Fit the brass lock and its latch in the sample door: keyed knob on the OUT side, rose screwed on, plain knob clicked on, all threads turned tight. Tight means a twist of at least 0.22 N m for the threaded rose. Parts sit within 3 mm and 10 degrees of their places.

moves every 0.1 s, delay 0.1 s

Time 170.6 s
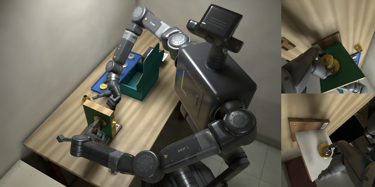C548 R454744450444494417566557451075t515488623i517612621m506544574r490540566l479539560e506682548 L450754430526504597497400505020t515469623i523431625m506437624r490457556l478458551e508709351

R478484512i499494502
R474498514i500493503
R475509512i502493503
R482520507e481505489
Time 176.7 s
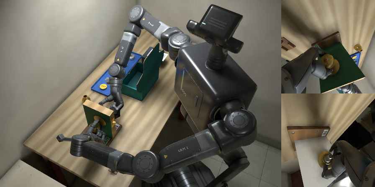C548 R457755444441515421565567464030t516515609i516578609m506544574r490540566l479539560e500682544 L450754430526505596498400506020t515469623i524431624m506437623r490457556l478458551e508708352

Rt500500499i500501500m500500501r500499500l500499500
Rm500500501r500500501l500500501
Rt500494498i499508502
Rt500497499
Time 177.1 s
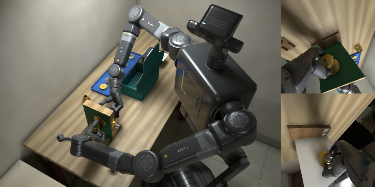C548 R457755444441515421565567464030t516516608i516578609m506544574r490540566l479539559e500682544 L450754430526505596498400506020t515469623i524431624m506437623r490457556l478458551e508708352

Rt500500499i500499499
R501499500t501505499i501495499
R499499499
Rt501505500i501496500
Rt500504500i500495500
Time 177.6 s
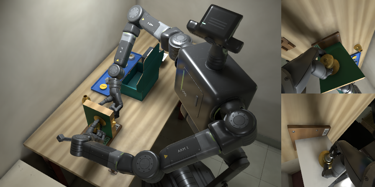C548 R456755444441515421565567464025t516519606i517575608m506544574r490540566l479539560e499682544 L450754430526505596498400506020t515469623i524431624m506437623r490457556l478458551e508708352

Rt500503500i500495500
Rt500499500i500499500
Rt500504499i501494498m500500499r500500499l500500499
Rt501512496i503487494m500500497r500500497l500500497
Rt501519494i503481491l501500497
Rm500500497r500500497
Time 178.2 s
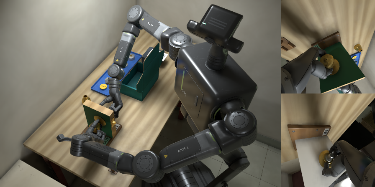C548 R456755444441516421565567464021t517522606i517572607m506544572r490540564l478539558e499682544 L450754430526505596498400506020t515469623i524431624m506437623r490457556l478458551e508708352

Rt502518494i503481492m500500497r500500497l501501498
Rm500500497l501501498
Rt502519493i504480491m500500497r500500497l500500498
R501498499m500500497r500500497l500500498
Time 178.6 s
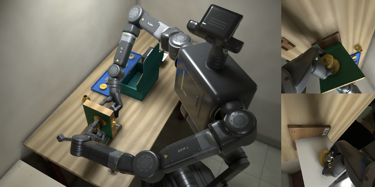C548 R456755444441515421565567464021t516522607i517571608m506544569r490540561l479540555e499682544 L450754430526505596498400506020t515469623i524431624m506437623r490457556l478458551e508708352

R500498498m500500497l500500498
R500498497499499498500m500500497r500501497l500501498
R500499497496499493500
R499499497493500487500m500501498l500501498
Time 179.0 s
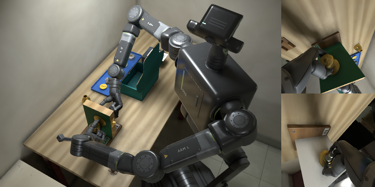C548 R456755444441516421566565464021t516522606i518572608m506544565r490541558l479540552e499682543 L450754430526505596498400506020t515469623i524431624m506437623r490457556l478458551e508708352

R500499497490500480500
R499498497487500476500t504519493r499501499l500501499
R499498497485499473500
R500498497485500473500
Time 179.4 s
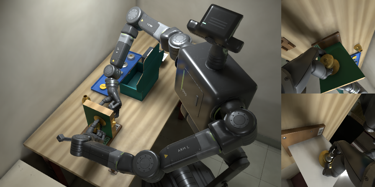C548 R456755444446519418580540456021t515522606i518571608m506545563r490542556l478542551e497685542 L450754430526505596498400506020t515469623i524431624m506437623r490457556l478458551e507708352

R500499497485500472500m500500499r500502499
R500499497484500472500
R500499497484500471500
R500499497484500472500e484514483
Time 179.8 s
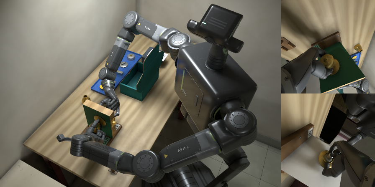C548 R456755444453521414588498452021t516522606i518571608m506545563r490543556l478542551e492690537 L450754430526505596498400506020t515469623i524431624m506437623r490457556l478458551e508708352

R500499497486500474500
R500499497488500479500
R500499497493500488500
hold
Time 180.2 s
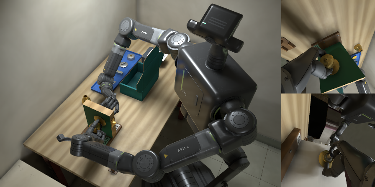C548 R456755444460520411581463455021t516522606i518571608m506545562r490543556l478542551e488694533 L450754430526505596498400506020t515469623i524431624m506437623r490457556l478458551e508708352

hold
R500499497496500493500
R500499497492500486500
R501500497490500482500
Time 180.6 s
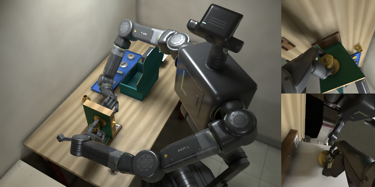C548 R456755444461519410578456457021t516522606i518571608m506545562r490543556l478542551e488696532 L450754430526505596498400506020t515469623i524431624m506437623r490457556l478458551e508708352

R501499496489500481500
R501499496489499481500t505520493i502481491
R501499496490499482500
R501499496493500488500
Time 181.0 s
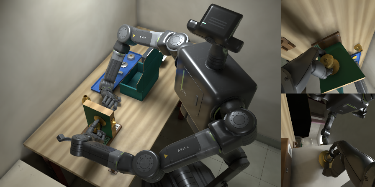C548 R457755443466515407565432465021t515522606i518571608m506545562r490543556l478542551e486701528 L450754430526505596497400506020t516469623i524431624m506437623r490457556l478458551e508708352

hold
hold
hold
R501499496t502515496i502485495
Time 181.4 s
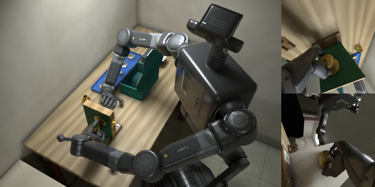C548 R456755443466514407559426467022t517521606i517571607m506545562r490543556l478542551e486702528 L450754430526505596497400506020t515469623i524431624m506437623r490457556l478458551e508708352

Rt501505499i501495499
Rt499500500i500501500
Rt499498500
R503499499503499506500t499497500i500502500
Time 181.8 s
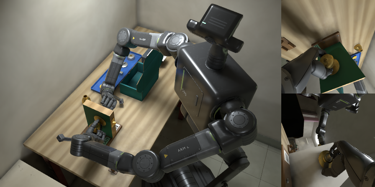C548 R456755443466514407559426467022t517521606i517572607m506545562r490543556l478542551e486702527 L450754430526505596498400506020t515469623i524431624m506437623r490457556l478458551e508708352

R505498501507499513500t499497500i500502500
R505498502513500524500t499494503i499507501m500500502r500499501l500499501
R504499501517500532500i499506501r500499502e505475515
R503499501520500536500m500499509r500498506l501498505
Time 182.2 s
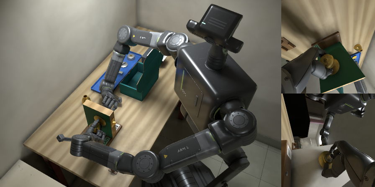C548 R457755444463517409573445460029t516516607i516577608m506545563r490543556l478541551e488696532 L450754430526505596498400506020t515469623i524431624m506437623r490457556l478458551e508708352

R502499500520499537500t499499500i500501500m500499507r500499504l501499503
R502498500520500537500m500500512r500498507l501499506 Lt505476491
R502499499520500538500t500501499m500501510r500499505
R502499500520500537500m500501508l500499504
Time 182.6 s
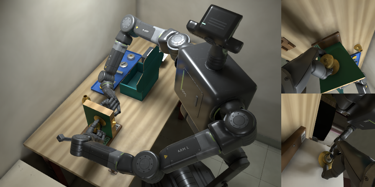C548 R457755444453521414588499452032t516514608i516579608m506544574r490540563l479540557e494687539 L450754430526505596498400506020t515469623i524431624m506437623r490457556l478458551e508708352

R501499500520499537500m500500502r500500502l500500502
R501499500521500537500m500499497
R501499500519500535500m500499496
R501498500513500523500
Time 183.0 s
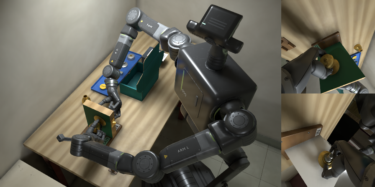C548 R457755444444518419574554460031t516515608i516579608m506544577r490540566l478539559e500683544 L450754430526505596498400506020t515469623i524431624m506437623r490457556l478458551e508708352

R501499500506500510500
Rm500500499
hold
hold
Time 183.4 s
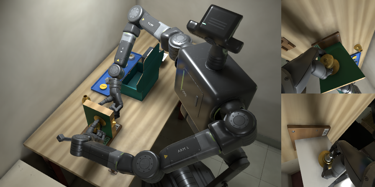C548 R457755444441516421565567465031t516515608i516579608m506544575r490540566l478539560e500682544 L450754430526505596498400506020t515469623i524431624m506437623r490457556l478458551e507708352

hold
Ri500499499
R500499500t500504499i500495500
hold
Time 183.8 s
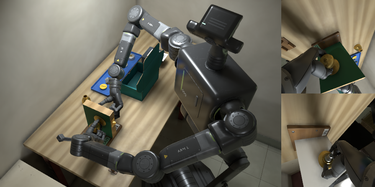C548 R457755444441516421566567465031t516515608i516578608m506544574r490540566l478539560e500682544 L450754430526505596498400506020t515469623i524431624m506437623r490457556l478458551e508708352

R500499499t500504499i500495500
Rt501505500i501495500
Rt501504500i501495500
Rt500502500i500498500
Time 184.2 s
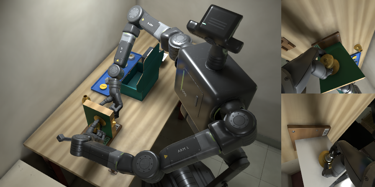C548 R456755444441516421566567465022t516520607i517572608m506544574r490540566l478539560e499682544 L450754430526505596498400506020t515469623i524431624m506437623r490457556l478458551e507708352

Rt500505498i501494497m500500499r500500499l501500499
Rt501511496i502488494m500500497r500500497l501500497
Rt501512496i502487494
Rt501513496i502486495m500500497r500500497
Rt501514496m500500497r500500497l500500498
Rm500500497l500500498
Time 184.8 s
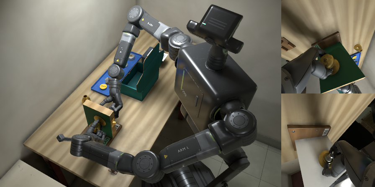C548 R456755444441516421566567465021t516521606i517571607m506544571r490540563l479539557e500682544 L450754430526505596498400506020t515469623i524431624m506437623r490457556l478458551e507708352

Rm500500497r500500497l500501498
Rt501512496i502487495m500500497r500500497l501501498
R500498498t501509497i501490497m500500497l500501498
R500498497498500497500m500500497r500501497l500501498
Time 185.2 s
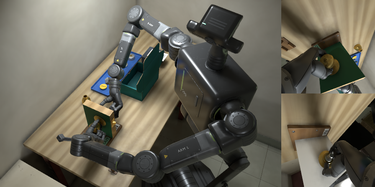C548 R457755444441516421566567465021t516521607i517571608m506544567r490540559l479540554e499682544 L450754430526505596498400506020t515469623i524431624m506437623r490457556l478458551e507708352

R500498497495500492500t501510497i502489496m500500497l500500498
R500498497492500485500t501512496i502487495l500501498
R500498497489500480500t503514496i503485494m500501498r500501499
R500498497486500475500t504515495i503484493e489505492
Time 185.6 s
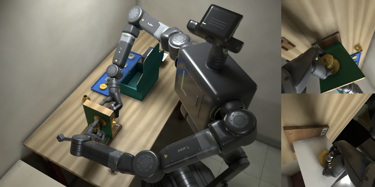C548 R456755444443518420573555460021t514522606i517571608m506544564r490541557l478541551e499684543 L450754430526505596498400506020t515469623i524431624m506437623r490457556l478458551e507708352

R500498497485500473500t506517495i503482492r499502499
R500499497484500472500t507519494i502480491
R500498497484500471500t508519494
R500498497484500471500t510519494
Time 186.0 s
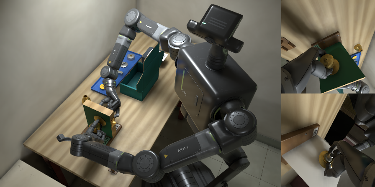C548 R456755444450521416586519453020t509523605i519571608m506545563r490543556l478542551e494687540 L450754430526505596498400506020t515469623i524431624m506437623r490457556l478458551e508708352

R500497496483500470500t513519494
R500500497484500471500
R500500497484500472500
R500499496488500478500t518518495i502480490
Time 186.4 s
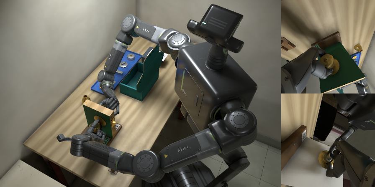C548 R457755444458520412586478454019t505524604i518571608m506545563r490543556l478542551e490692535 L450754430526505596498400506020t515469623i524431624m506437623r490457556l478458551e507708352

R501503496494500487500
Rt511517496
hold
hold
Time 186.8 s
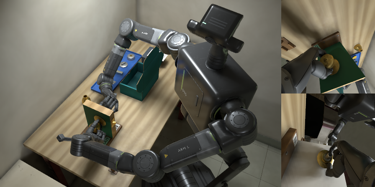C548 R456753444460519410581462456018t506524604i518570608m506545563r490543556l478542551e489694534 L450754430526505596498400506020t515469623i524431624m506437623r490457556l478458551e507708352

R502502498t506508498i501490496 L503497503t503487496i499507498m500503501
R503500499500500500500t501500500i500499500 L502498499501500500500t501500500i500501500m500501500
R503499500t500499500i500501500 L502498498t500501500i500499500m500499500
R503499501t500497500i500502500 L501498497t500501500i500499500m500498500
R504499503t500497500i500502500 Lt500502500i500499500m500497500
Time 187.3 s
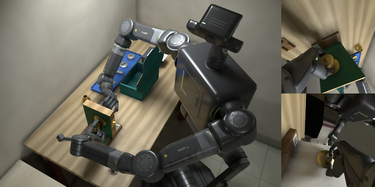C548 R456754444460519410581463456019t506524605i518571608m506545563r490543556l478542551e490694534 L450754430527505596498400506023t515471623i524429625m506436623r490457556l478458551e508708351

R505498506t500496500i500503500 L500499496500499500500t500503500i500499500m500497500
R508497511t503495502i499506500m500499504r500499504l500499503 Lt500511500i500492500m500489501r500500503l501502502
R511495516t506496502m500499506 L500499496t500516501i499484500m500480501r500501504l500501503
R512488518t507497501i498504499m500500506r500498507l501498506 L500499496t500520501i499479500m500476501r500502507l501502505
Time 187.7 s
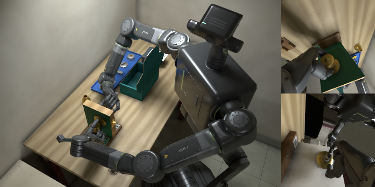C548 R458753447460519410581462456026t508519606i518576608m506544565r490542558l478541552e492692537 L450754429526504597498400505037t515477623i524423625m506428624r490458557l478459552e508708351

R510479516t506498500m500500506l500499503e515485515 L500499496t500515501i500487500m500485501l500501503
R507467510t504499500m500500505r500500504l500500503e517481516 L498499493t500509500i500497500m500495500r500500504
R504460505m500499504r500500502l500500502 L496499489i500503500r500500502l500500502
R502457502r500500502 L492499481i500504500m500501500r500500502
